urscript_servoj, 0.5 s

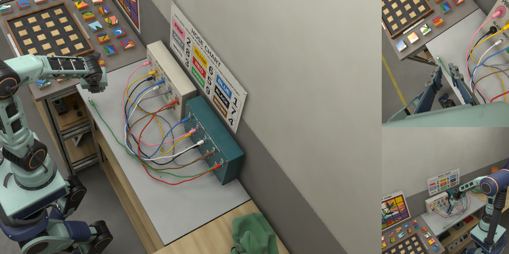R joints -23 -3 -10 131 31 39 -75, 384 176 185, 18 38 -91, 91 -41 1, 24. Torso joints 317. Base. Camera -12 -875 1543, 37 42 -83, 81 -58 6
servoj([-0.4085, -0.0439, -0.1825, 2.2947, 0.5415, 0.6883, -1.3163])
rq_move(211)
set_torso([0.317])
set_base([0.000, 0.000, 0.0000])

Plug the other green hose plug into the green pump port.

servoj([-0.4205, 0.2118, -0.0837, 2.2773, 0.7865, 0.5899, -1.7532])
set_base([0.000, 0.000, 0.0001])
